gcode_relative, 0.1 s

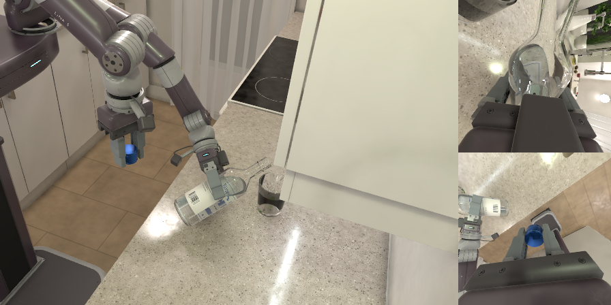R 536 -122 317, -1 1 -100, -41 -91 0, 33. L 689 58 102, 60 -61 -52, 0 -64 77, 83. Camera 905 -688 857, -21 76 -62, 94 34 9

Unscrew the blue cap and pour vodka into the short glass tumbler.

T1 G91 G1 X0.0 Y0.4 Z0.1 A0.0 B0.0 C0.0 S0.0
T2 G91 G1 X-0.2 Y1.1 Z-1.5 A-2.2 B2.7 C0.5 S73.4
